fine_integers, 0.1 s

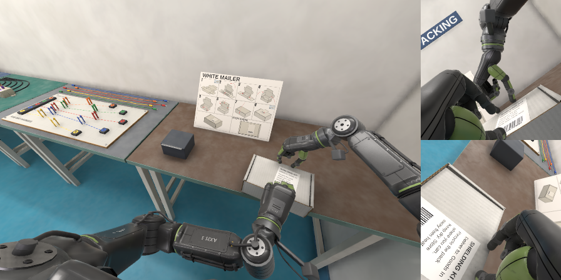R 579 -132 941, 0 1 -100, 13 99 1, 18, tips 15 25 125, 15 72 126, 6 43 74, -10 40 66, -22 39 59. L 426 -112 959, 73 -19 -65, -63 16 -76, 10, tips 15 -29 125, 15 -65 125, 7 -43 74, -10 -40 66, -22 -39 60. Base. Head 18 42. Camera 101 25 1426, 71 23 -67, 31 -95 0
57864,-13163,94083,-2094,-31316,-148,1773,1522,2490,12462,1491,7201,12577,649,4325,7387,-972,3991,6565,-2154,3911,5930,42614,-11188,95939,-15126,19560,-8980,1042,1537,-2871,12492,1513,-6492,12527,669,-4334,7428,-991,-4041,6588,-2150,-3926,5996,0,0,0,3136,7321

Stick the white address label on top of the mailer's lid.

57771,-13330,93398,-2097,-31274,-92,2913,1425,1440,12548,1458,7323,12582,641,4333,7384,-977,4001,6538,-2116,3924,5904,40930,-10529,95386,-14405,21417,-8695,1064,1520,-2877,12494,1511,-6521,12484,657,-4329,7361,-993,-4043,6603,-2127,-3928,5999,-2,-13,-6,3134,7321
